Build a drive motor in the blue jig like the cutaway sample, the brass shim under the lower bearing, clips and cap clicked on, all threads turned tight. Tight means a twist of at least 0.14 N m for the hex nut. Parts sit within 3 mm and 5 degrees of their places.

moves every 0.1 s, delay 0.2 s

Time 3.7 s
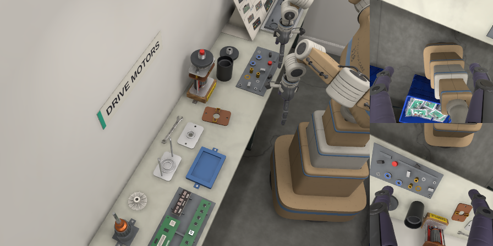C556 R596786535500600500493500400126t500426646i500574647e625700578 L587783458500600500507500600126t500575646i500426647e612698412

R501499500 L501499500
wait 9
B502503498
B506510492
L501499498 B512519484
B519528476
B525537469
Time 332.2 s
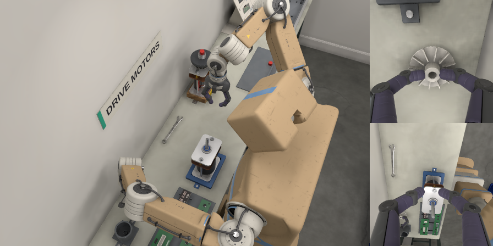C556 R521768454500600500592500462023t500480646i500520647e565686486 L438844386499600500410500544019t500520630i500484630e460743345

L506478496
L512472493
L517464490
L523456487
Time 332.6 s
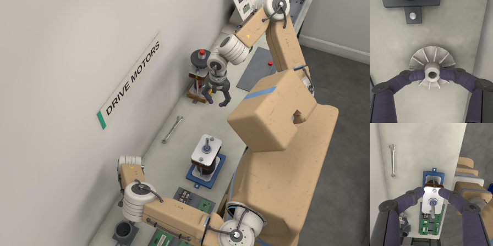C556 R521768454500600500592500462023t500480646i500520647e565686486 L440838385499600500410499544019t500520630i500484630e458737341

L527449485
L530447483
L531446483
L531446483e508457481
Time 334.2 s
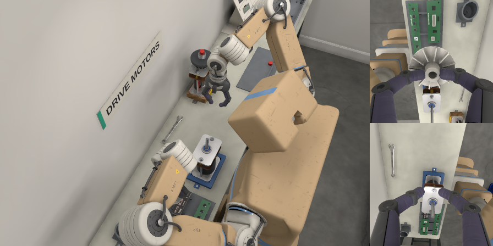C556 R521768454500600500592500462023t500480646i500520647e565686486 L481768363499600500410499543019t500520630i500484630e473686309

hold
hold
hold
L502499500
hold
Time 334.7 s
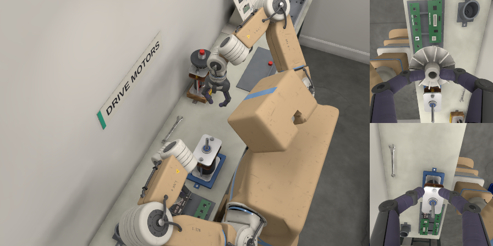C556 R521768454500600500592500462023t500480646i500520647e565686486 L481768363500600500410500543019t500520630i500484630e473686309

hold
hold
B500497500
B500489500
B500476500
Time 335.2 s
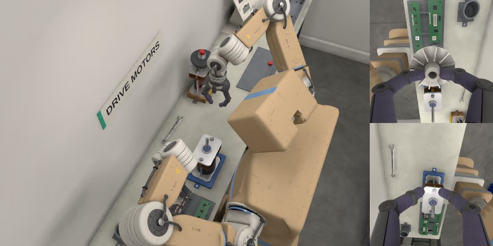C556 R521768454500600500592500462023t500480646i500520647e565686486 L481768363500600500410500543019t500520630i500484630e474686310

B500463500
B501453501
B501445501
B501439500
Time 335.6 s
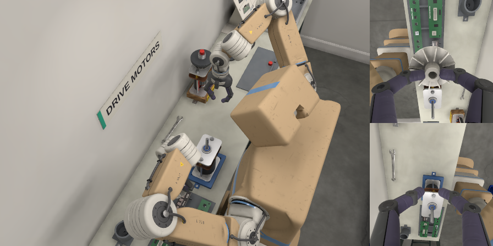C556 R526768464500600500592500462023t500480646i500520647e572686499 L486768373500600500410500543019t500520630i500484630e480685323

B500434500
B500433500
B500436500
B501441500
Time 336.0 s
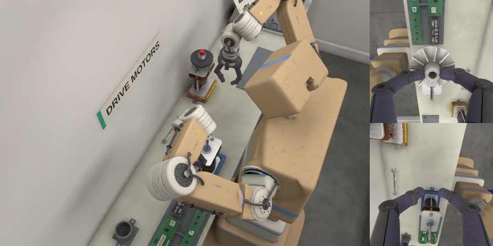C556 R539768491500600500592500462023t500480646i500520647e583686523 L499768400500600500410500543019t500520630i500484630e492686346

B501448501
B500456501
B500467500
B500480500
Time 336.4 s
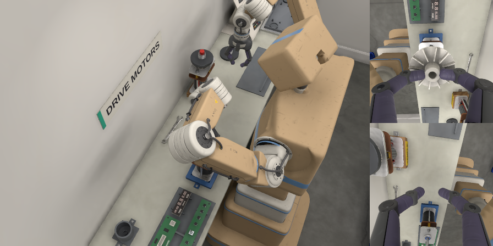C556 R547768509500600500593500462023t500480646i500520647e592686542 L508768418500600500410500543019t500520630i500484630e501686365

hold
hold
hold
hold
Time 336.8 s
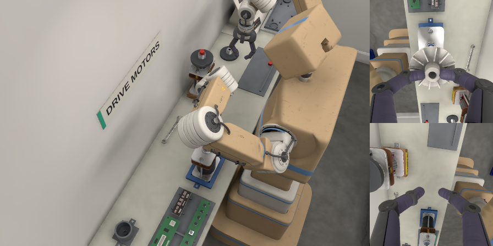C556 R551768515500600500593500462023t500480646i500520647e594686547 L511768424500600500410500543019t500520630i500484630e504686370

hold
L502507501
R501499499 L502515500500501500500
L502517499
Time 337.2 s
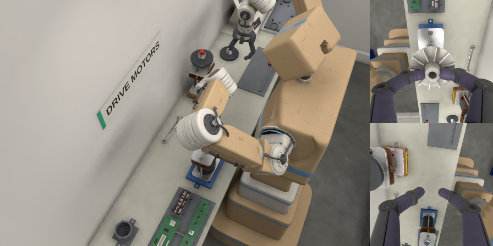C556 R551768515500600500593500462023t500480646i500520647e595686547 L511769424500600500410500543019t500520630i500484630e503686370

L501512499
L502506499
hold
hold
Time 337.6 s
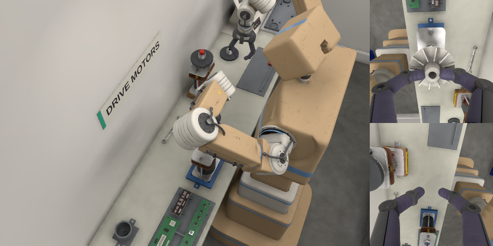C556 R550768515500600500593500462023t500480646i500520647e595686547 L511775424500600500410500544019t500520630i500484630e501689372

L501499499
L500501499
L500507498
L501514498499500501500
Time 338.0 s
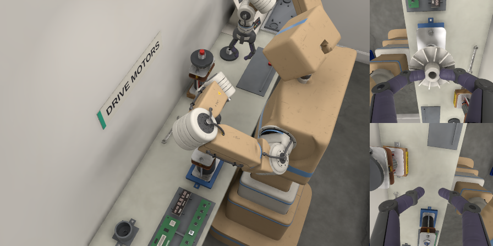C556 R550768515500600500593500462023t500480646i500520647e595686547 L511776424500600500410500544019t500520630i500484630e500689372

L501515498
L501512498500500501500
L501510498
L501511499
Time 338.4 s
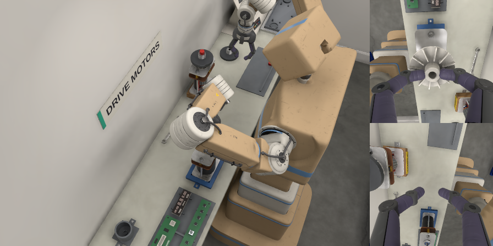C556 R550768515500600500593500462023t500480646i500520647e595686547 L511782423499600499410499544019t500520630i500484630e498692375

L500518500
L500526500
L501530499e490517513
L501529499e491517512
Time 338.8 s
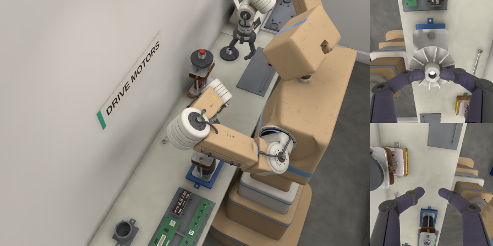C556 R550768515500600500593500462023t500480646i500520647e595686547 L511789423499600499410500544019t500520630i500484630e495697378

L501522499e492514509
L501515499t500493496i500511495
L501507499
hold
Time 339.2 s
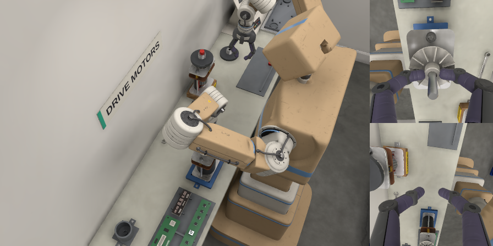C556 R550768515500600500593500462023t500480646i500520647e595686547 L511800423499600499410499544019t500519629i500484630e492702382

L501499499
hold
R501500501t500495500i500505500 Lt500495498i500509496
R501507509t500483500i500517500 Lt500498499i500503499
R500516520t500471500i500529500 Lt500501500i500499500
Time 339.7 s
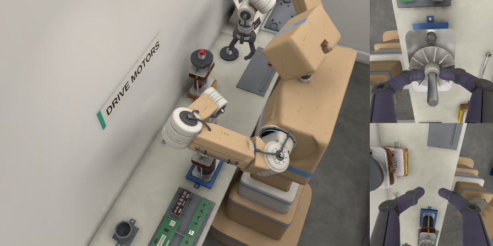C556 R550768515500600500593500462023t500480646i500520647e595686547 L511800423499600499410499544019t500519629i500484630e492703382

R500525533500501500500t500464500i500537500 Lt500503500i500497500
R500532542t500470499i500534499 Lt500505500i500495500
R500538548t500480499 Lt500509501i500490500
R500540551501501501500t500489499 Lt500505500
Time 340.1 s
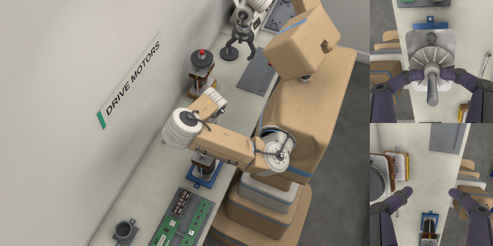C556 R550776525500600499592500462086t500447647i500550648e596693554 L511800423499600499410499544023t500522629i500482630e491703382

R500540551501502501500e506527519 Li500494500
R500540551501502501500e504527516 L501497499t500499500i500498500
R499540552501502500500t500500501i500501500e502533516 L500486499
R499540553501502501500t500501500e501539516 L499473498
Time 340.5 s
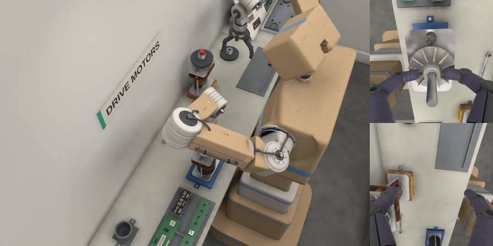C556 R550793546500600499592499460118t500432646i500566646e598705563 L511800423499600499410499544038t500528629i500473630e492703382

R500540552501502501500t500501500e500537513 L494458495
R500540553502502501500e496535509 L489449492
R499539552e493535506 L486449491500500499500
R499540551501501501500e487536502 L486452491
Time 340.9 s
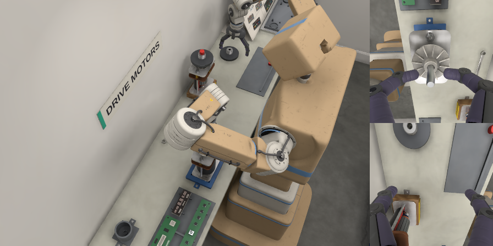C556 R550811568501600498591499458118t500433646i500567646e599720568 L509787422498600499410499544037t500527630i500473630e497694373

R499537548501501501500e483534498 L488462493500500499500
R498531541502501501500e479529495 L492475495
R498523530e480523493 L496487496
R498514520e484518493
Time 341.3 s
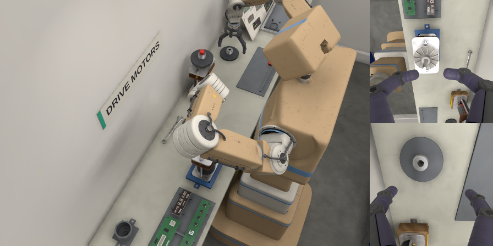C556 R550829591501600499590499456118t500433646i500567646e592734568 L504769420500600500410500544037t500527630i500473630e502688365

R499506510
L501499499
hold
hold
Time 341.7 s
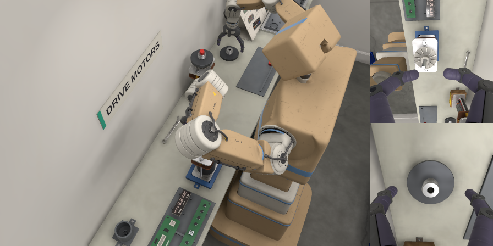C556 R549833597500600500590500456118t500433646i500567646e589738567 L503768419500600500410500544037t500527630i500473630e503687365

hold
hold
L500500498
hold
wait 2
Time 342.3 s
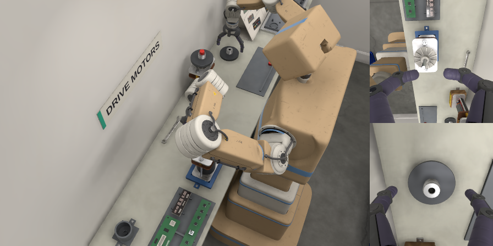C556 R549833597500600500590500456118t500433646i500567646e589738567 L503768419500600500410500544037t500527630i500473630e503687365

R501510497500501500500
R501521496
R500524496
R500518497
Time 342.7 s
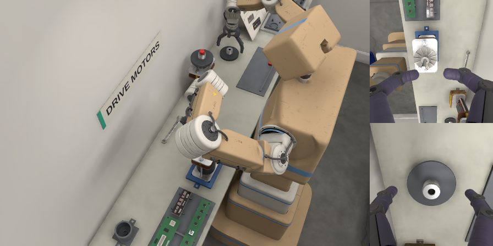C556 R549838596500600500589500455118t500433646i500567646e588741566 L503768419500600500410500544037t500527630i500473630e503687365

R501510498
hold
hold
hold
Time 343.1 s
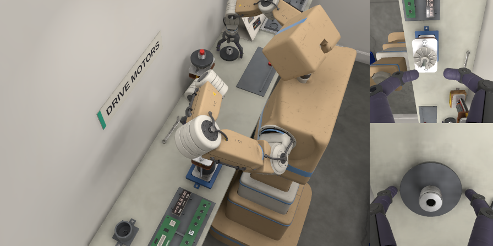C556 R549843596500600500589500455118t500433646i500567646e586745565 L503768419500600500410500544037t500527630i500473630e503687365

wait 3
R501497499
hold
hold
R501498498
hold
hold
R500498498
hold
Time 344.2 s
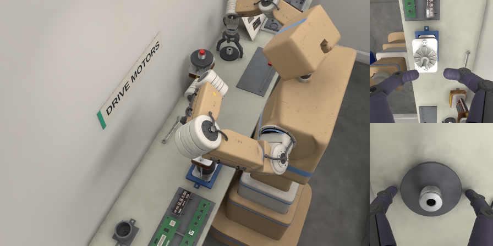C556 R549843596500600500589500455118t500433646i500567646e586745565 L503768419500600500410500544037t500527630i500473630e503687365

hold
hold
Rt500505500i500494500
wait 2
Rt500502500i500495500
Rt500502500i500495500
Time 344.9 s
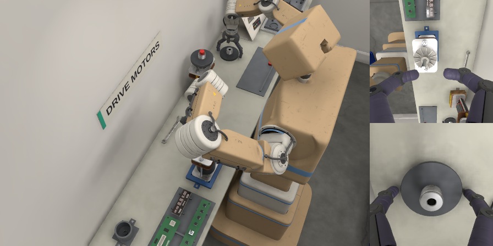C556 R549843596500600500589500455107t500437646i500561646e586745565 L503768419500600500410500544037t500527630i500473630e503687365

Rt500497500i500495500
R501498498i500499500
Rt500508501i500485501
Rt500526501i500463498
Rt500541498i500442489
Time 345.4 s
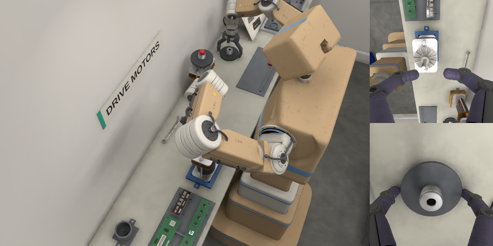C556 R549843596500600500589500455104t500437646i500558646e586745565 L503768419500600500410500544037t500527630i500473630e503687365

Rt500543495i500438484
Rt500545494i500437482
hold
hold
R501494498
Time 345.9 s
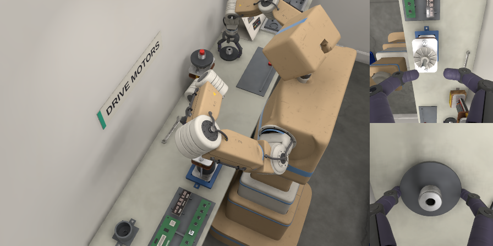C556 R549843596500600500589500455096t500442647i500555647e586745565 L503768419500600500410500544037t500527630i500473630e503687365

R501488498
R501481494
R501476487
R501469478 L501499497
R501464471
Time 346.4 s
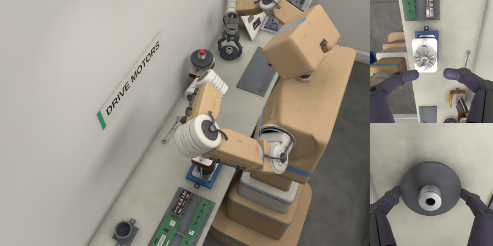C556 R549840595500600500589500455096t500442647i500554647e589741567 L503768420500600499410500544037t500527630i500473630e503687365

R501461466
R502460461
R501457456
R501457454e505476499
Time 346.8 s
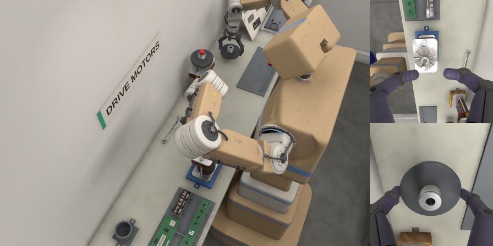C556 R549824581500600501589501455096t500442647i500554647e597732570 L503768419500600500410500544037t500527630i500473630e503687365

R501458453e498471495
R502460453e496469493
R502462452499499499500e494468491
R502463450e491470489
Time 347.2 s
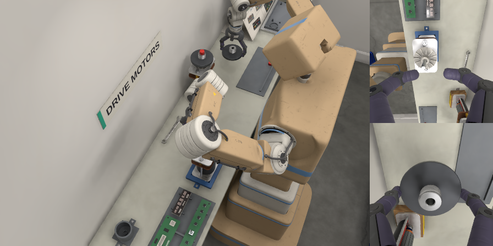C556 R549811564499600501589501455096t500442647i500554647e599721569 L503768419500600499410500544037t500527630i500473630e503687365

R502464449e488467485
R501466449e486470483
R500467447e484471481
R499468447e483469476
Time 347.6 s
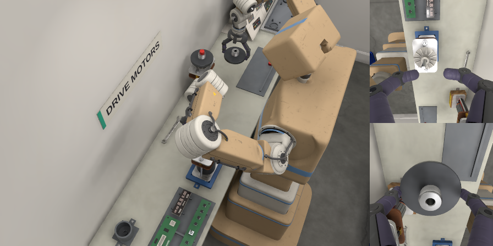C556 R550797545499600501590501456096t500442647i500555647e596708564 L503768419500600499410500544037t500527630i500473630e503687365

R498470446e481469473
R497472445e479474472
R495473445e478479470
R493475444498499500500e477481467
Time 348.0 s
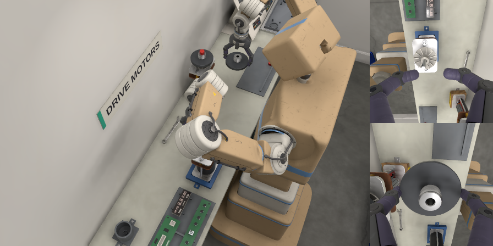C556 R549786523500600501590501456096t500442647i500555647e588696553 L503768419500600500410500544037t500527630i500473630e503687365

R491476443e476483463
R488477444e476485461
R486477446e478487458
R484478448e480489457
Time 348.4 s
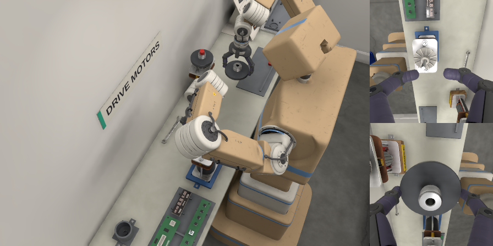C556 R545776498500600500590501456096t500442647i500554647e578689538 L503768419500600500410500544037t500527630i500473630e503687365

R484481453e482493459
R484484460e486495462
R487488471e491497470
R491491479e494499478
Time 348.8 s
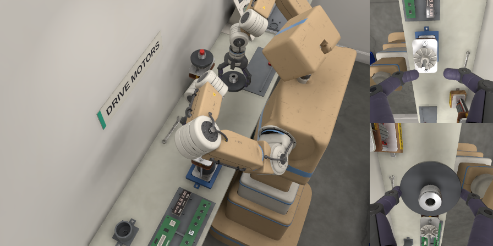C556 R538770480500600500590500456096t500442647i500555647e571685521 L503768419500600500410500544037t500527630i500473630e503687365

R495494487e496500486
Re498499494
hold
R502496501500500500500
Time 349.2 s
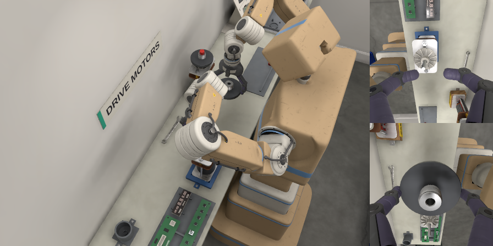C556 R534768472500600500590500457096t500442647i500554647e569685515 L503768419500600500410500544037t500527630i500473630e503687365

hold
hold
B500503500
B500513500
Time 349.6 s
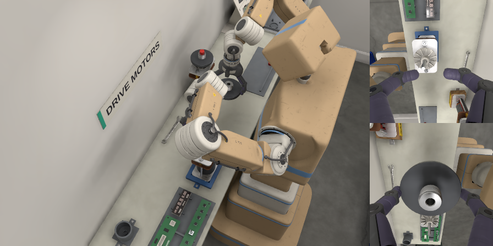C556 R534768472500600500590500457096t500442647i500554647e569685515 L503768419500600500410500544037t500527630i500473630e503687365

B500527500
B500540500
B500550500
B499557500
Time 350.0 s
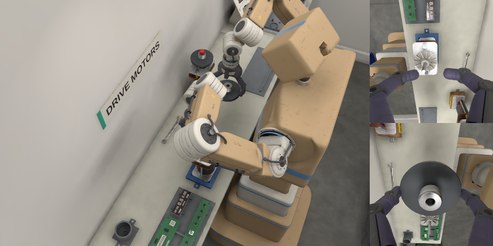C556 R530768464500600499590500457096t500442647i500554647e564685506 L499768411500600499410500544037t500527630i500473630e498688356

B499561500
B500560500
B500556500
B500545500
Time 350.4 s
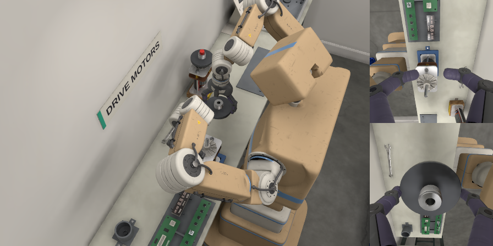C556 R520768444500600500590500457096t500442647i500554647e553685484 L489768391500600500410500544037t500527630i500473630e488687334

B500535500
B500521500
hold
hold
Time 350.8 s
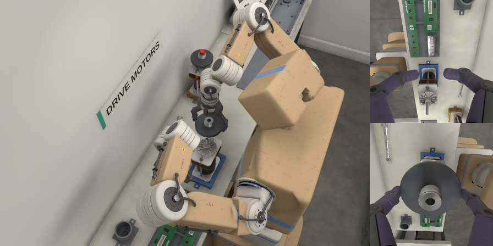C556 R512768428500600500590500457096t500442647i500554647e547685471 L481768374500600500410500544037t500527630i500473630e481687321

hold
hold
hold
R500501495 L501499499
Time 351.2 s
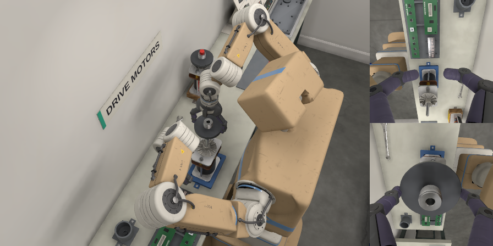C556 R512768428500600500590500457096t500442647i500554647e547685470 L481768375500600500410500544037t500527630i500473630e481687320

R500506493
R500509491
R499508491
R500507494
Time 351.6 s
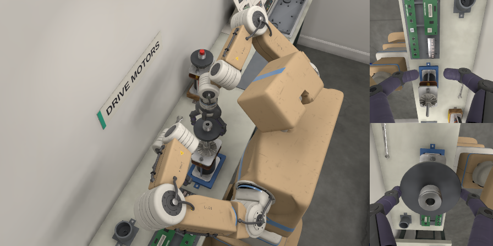C556 R511771425500600500590500457096t500442647i500554647e544687468 L481768374500600500410500544037t500527630i500473630e481687320

R501505498
R502502500
hold
hold
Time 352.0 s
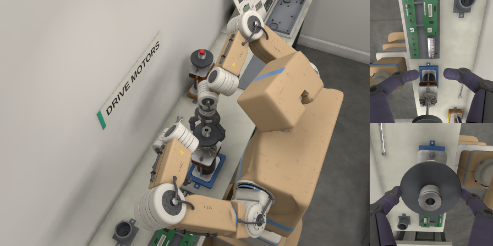C556 R511775423500600500590500457096t500442647i500554647e542689467 L481768374500600500410500544037t500527630i500473630e481687320

hold
hold
hold
R502497502
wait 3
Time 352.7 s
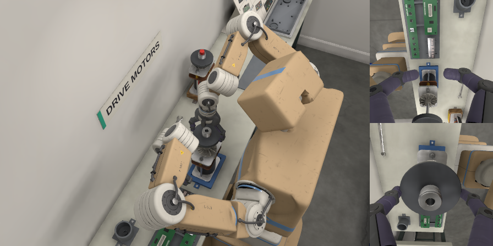C556 R511775423500600500590500457096t500442647i500554647e542689467 L481768374500600500410500544037t500527630i500473630e481687320

R503503502
R503510502
R503511502
R502508501
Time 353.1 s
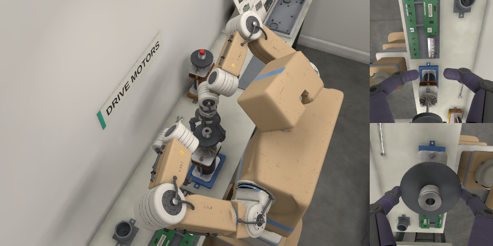C556 R511779424500600500590500456096t500442647i500554647e541691468 L481768374500600500410500544037t500527630i500473630e481687320

R502507501
R502510501
R502517500
R502522500
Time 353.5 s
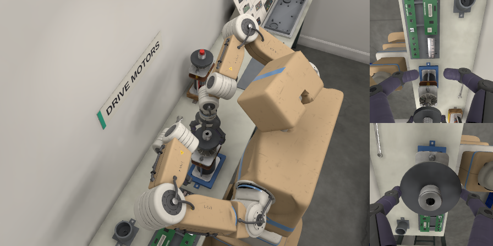C556 R511784424500600500590500457096t500442647i500554647e539694469 L481768374500600500410500544037t500527630i500473630e481687320

R502518501
R502511501
R501503501
hold
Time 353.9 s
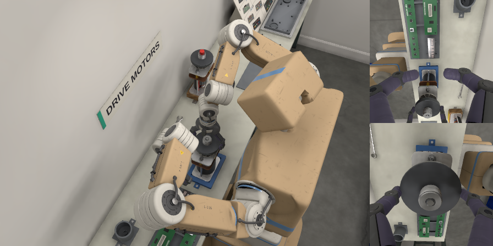C556 R511792424500600500590500457096t500442647i500555647e535699468 L480768374500600500410500544037t500527630i500473630e481687320

hold
R502496500
hold
R502499500t500539497i500442486
Rt500532499i500451492
R502498501t500513502i500472502
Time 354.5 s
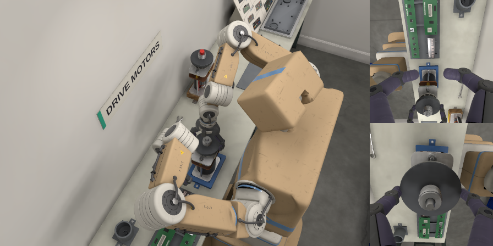C556 R512793424500600500590500457096t500442647i500555647e535700468 L481768374500600500410500544037t500527630i500473630e481687320

Rt500496503i500501504
Rt500485500i500513501
R501499501t500486499i500519498
hold
Rt500496498
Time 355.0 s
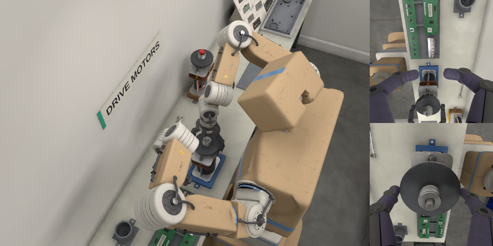C556 R511793424500600500590500456118t500430648i500564649e535700468 L481768374500600500410500544037t500527630i500473630e481687320

hold
R502497500t500505500i500495500
R502486501t500513500i500488500
R501474501
